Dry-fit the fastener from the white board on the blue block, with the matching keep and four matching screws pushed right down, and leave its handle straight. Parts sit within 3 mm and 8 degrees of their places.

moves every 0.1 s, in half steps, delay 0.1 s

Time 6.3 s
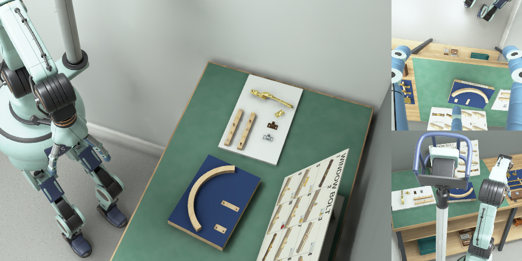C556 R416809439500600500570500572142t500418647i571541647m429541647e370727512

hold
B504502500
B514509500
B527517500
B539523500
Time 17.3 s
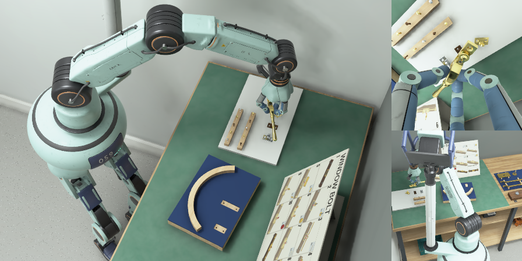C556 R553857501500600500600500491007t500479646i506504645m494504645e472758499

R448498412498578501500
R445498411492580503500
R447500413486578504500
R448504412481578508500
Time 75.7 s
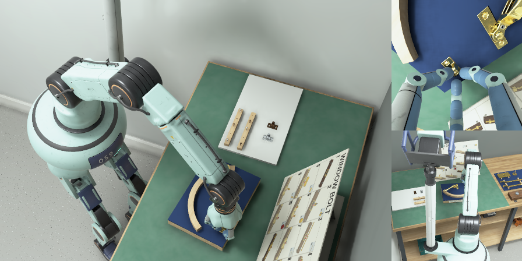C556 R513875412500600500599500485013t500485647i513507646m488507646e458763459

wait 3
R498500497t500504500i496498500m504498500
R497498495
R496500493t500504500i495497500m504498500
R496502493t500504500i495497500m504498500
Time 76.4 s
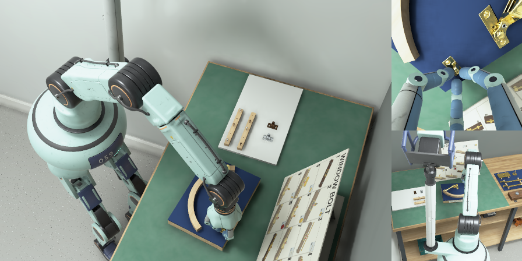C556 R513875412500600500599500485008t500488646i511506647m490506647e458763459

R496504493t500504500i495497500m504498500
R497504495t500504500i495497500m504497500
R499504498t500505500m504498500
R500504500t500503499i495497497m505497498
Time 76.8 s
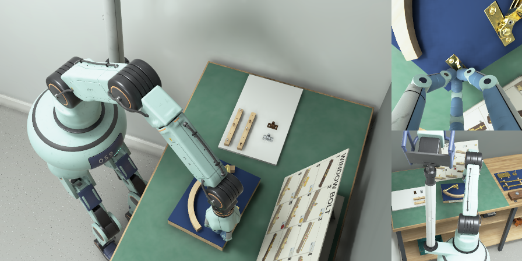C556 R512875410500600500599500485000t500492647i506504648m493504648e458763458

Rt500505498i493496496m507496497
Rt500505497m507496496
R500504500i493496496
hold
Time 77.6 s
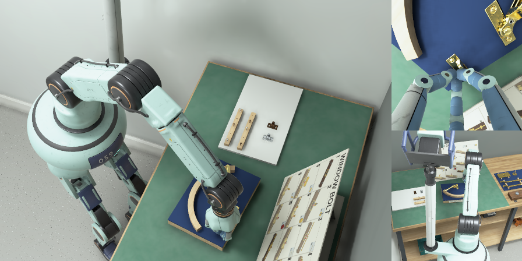C556 R512874410500600500599500485000t500492647i506503648m494503647e457763458

R505456526500520500500t500475500i522513499m478512499
R510470544500534500500t500478500i522513499m478513500
R513488559500548500500t500483499
R515498565501554502500
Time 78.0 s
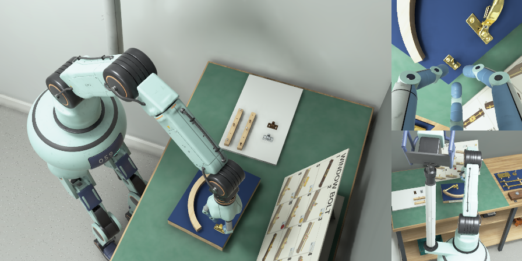C556 R514865418500600500594500465041t500471647i524514647m476514647e455756465

R516500567501556502500
R514502568502556499500t500499500
R515500565502554499500
R511500553500544500500
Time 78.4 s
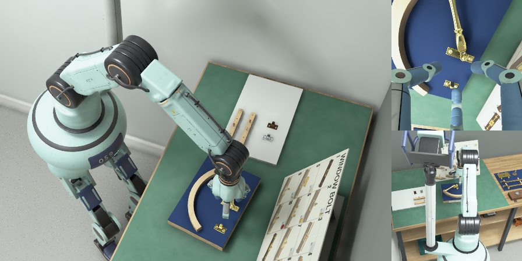C556 R517865432500600500571500430051t500466646i529517646m471517647e456753471

R509500535500530500500
R505500518500516500500
hold
hold
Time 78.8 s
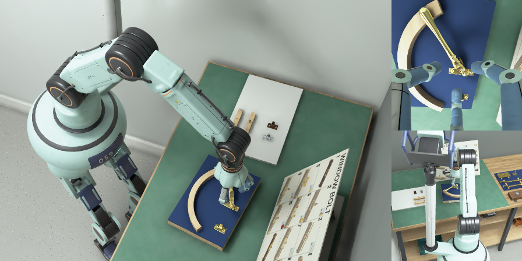C556 R518865439500600500556500417051t500466646i529517646m471517647e456752474

hold
R498516501
R497534499
R499536498
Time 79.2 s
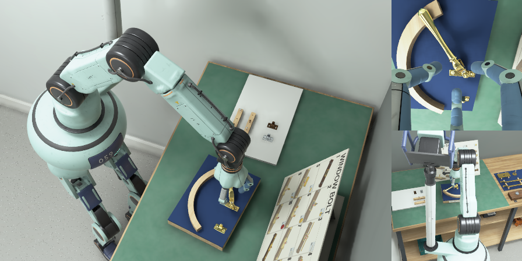C556 R518869439500600500556500417051t500466646i529517646m471517647e457753473

R500528500
R500516500
hold
hold
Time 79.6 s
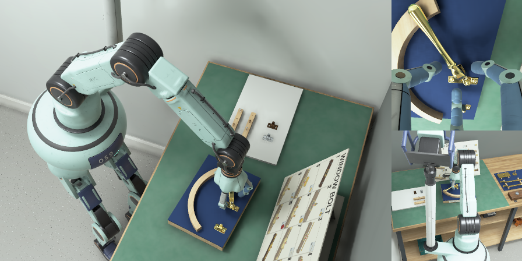C556 R518873439500600500556500417051t500466646i529517646m471517647e459755472

Rt500504500i496498500m505497499
hold
Rt500504500i496498500m505497500
Rt500504500i496498500m504498500
Rt500504500i496498500m504498500
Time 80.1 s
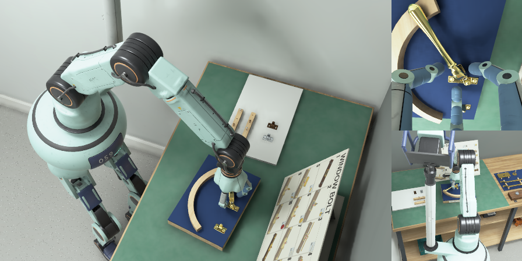C556 R518873439500600500556500417041t500470646i525515646m476514646e459755472

Rt500504500i496498500m504498500
Rt500504500i496498500m504498500
Rt500504500i496498500m504498500
Rt500504500i496498500m504497500
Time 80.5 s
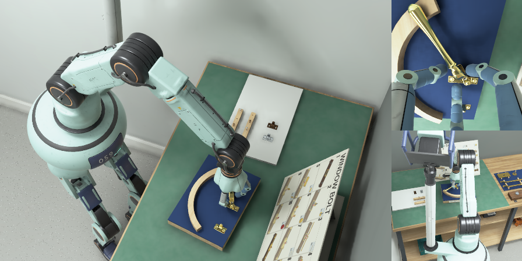C556 R518873439500600500556500417031t500476646i521512646m480512646e459755472

Rt500504500i496498500m504497500
Rt500504500i496497500m504497500
Rt500504500i496497500m504498500
Rt500504500i501500500m504498500
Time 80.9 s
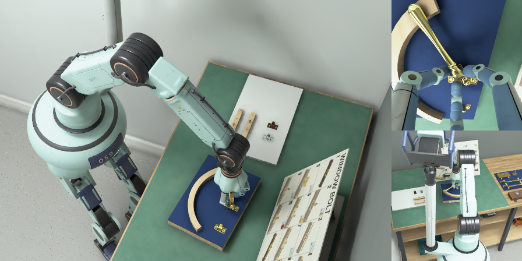C556 R518873439500600500556500417020t500481646i517510647m485508647e459755472

Rt500504500m504498500
Rt500504500m504498500
Rt500504500m505497500
Rt500502499i495497498m504498498
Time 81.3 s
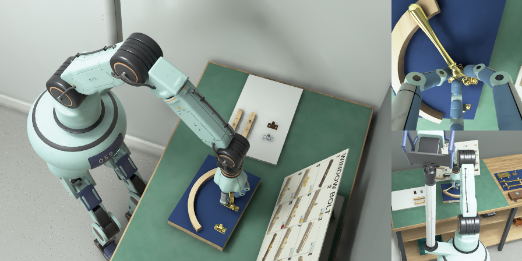C556 R518873439500600500556500417016t500486647i519511647m489506647e459755472

Rt500508496i486492493m511494493
Rt500513493i478488488m518491488
Rt500514493i478488487m518492488
Rt500512493i478487486m515496491
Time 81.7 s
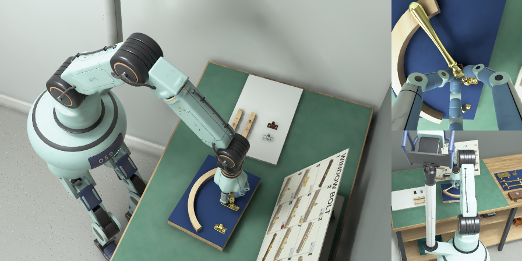C556 R518873439500600500556500417008t500490645i517510646m494501643e459755472

Rm514498492
Ri478486486
Rt500510494
hold
R501498502502498499500t500511494i476485485m515499492
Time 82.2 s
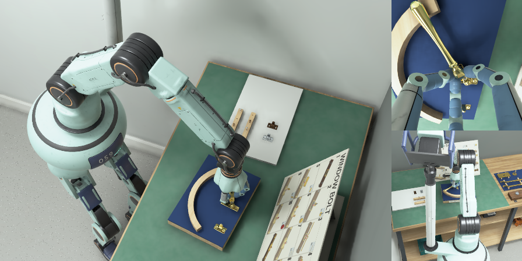C556 R518873439500600500556500417008t500490644i517510646m494501643e459755472

R500500500502484499500t501512493i476484484m516499491
R500502500500472500500i475484483m517499491
R499502498500466500500t501512493i475483483m517500491
R496502498500464500500t501512493i476482483
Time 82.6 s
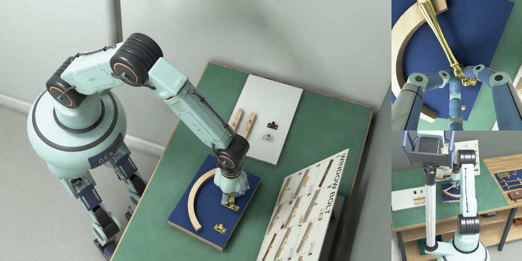C556 R518873439500600500568500426007t500490644i516511646m494501643e459755472

R493502497500464500500t501511493m517502491
R491502497500464500500t500513492i476479482m519502491
R489502495500464500500t500515490i474477478m522501488
R491502494500464500500t500517489i471475475m524500486
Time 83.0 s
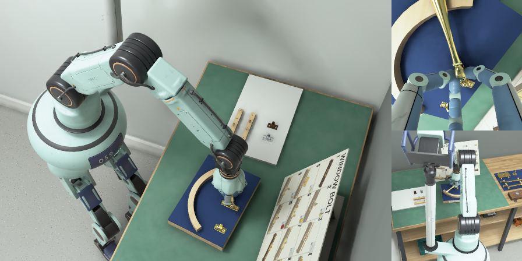C556 R517873438500600500585500447007t500491644i516512646m494500643e458755471

R491502494500466500500t500518488i470474473m526499484
R491502494500464500500i471474473m526500485
R493502493500464500500i472474475
R493502493501464502500m525501485
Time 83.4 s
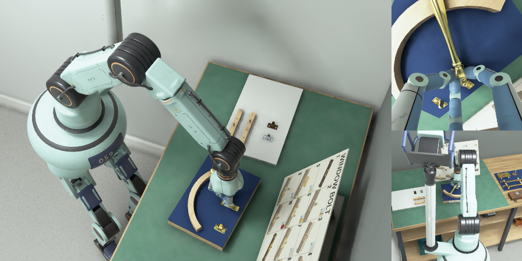C556 R515873437500600500596500472006t500492643i516512646m494500643e457754471

R493502493500464500500i472473474
R494502492500464500500m525502486
R494502492500464500500
R494502492500466500500i472473474m525503487
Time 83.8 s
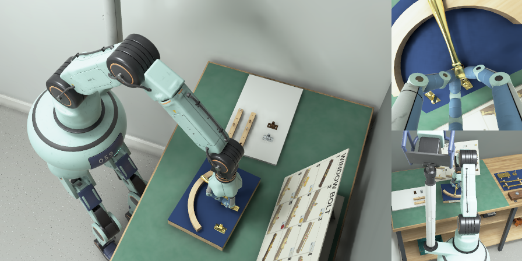C556 R514873435500600500600500502006t500492643i516511646m494500643e457754470

R496502491500464500500i472472474
R496502491500466500500i472472473m525504487
R498502494500480500500m525505487
Ri473471473
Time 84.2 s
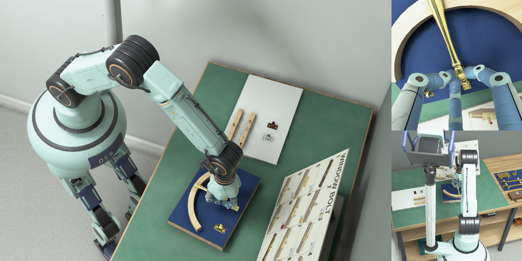C556 R513873433500600500597500523006t500492643i516511646m494500643e457754469

Rm525506488
hold
Ri473471472m524507488
R500500500
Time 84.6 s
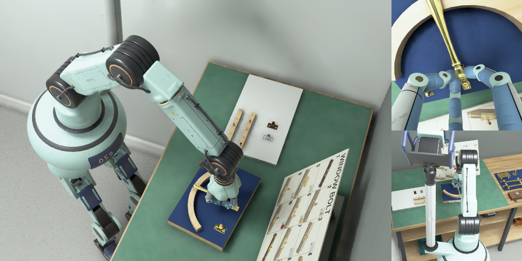C556 R513873433500600500597500524006t500492643i516511646m494500643e457754469

Ri473470472
Rm524507489
Rm524508489
Rt500515490i472476475m520502490
Rt500507496i488489493m507500497
Rt500499500i501500500m499500500
Rt500497500i503501500m497502500
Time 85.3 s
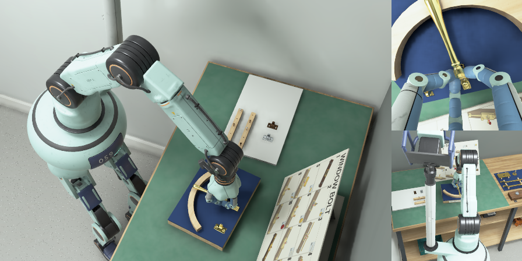C556 R513873433500600500597500524008t500490644i517511646m493500643e457754469

Rt500495500i504502500m496504500
Rt500492501i505502500m490509502
Rt500491502i505502500m488511503
Ri501500500m490508503
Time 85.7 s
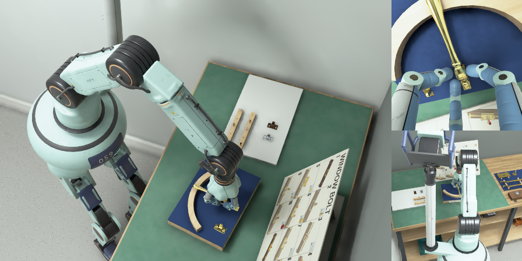C556 R513873433500600500597500524025t500482645i522514646m485508645e457754469

Rt500493501i500499500m493505502
R500498500t500491501i503501500m493505501
R500494500t500494500i502501500m496503500
R500478500t500489500i508505500m491505500
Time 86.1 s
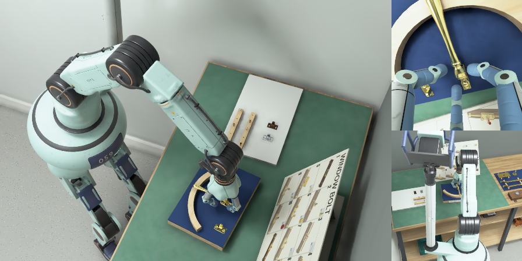C556 R513873433500600500597500524038t500473646i524514646m477513646e457754469

R497458499t500496500i503502500m496502500
R485438503t500486500i512507500m488507500
R473420506t500481500i517510500m483510500
R461414507
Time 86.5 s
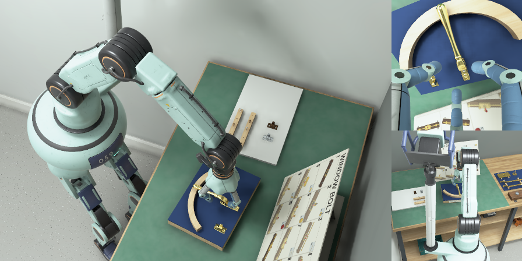C556 R511862434500600500597500524059t500461646i532519647m467519647e453750472

R455422508
R461436507i504502500
R472456504
R485478503
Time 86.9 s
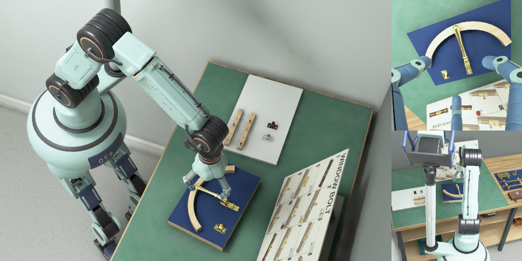C556 R502845435501600500597499524087t500448646i545526647m455526646e440739479

hold
hold
hold
R500500500
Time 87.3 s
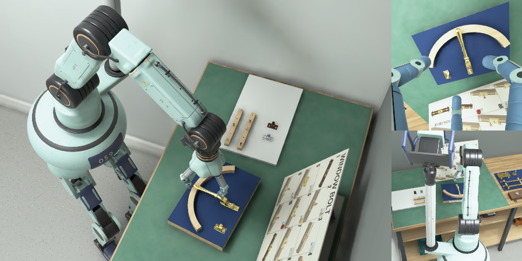C556 R502844436500600500597500524087t500448646i545526647m455526646e439739479

hold
hold
hold
hold
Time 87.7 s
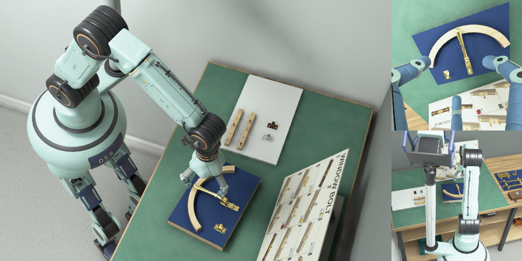C556 R502844436500600500597500524087t500448646i545526647m455526646e439739479

hold
hold
hold
hold
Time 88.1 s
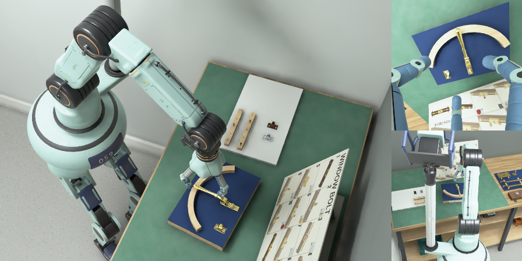C556 R502844436500600500597500524087t500448646i545526647m455526646e439739479

done
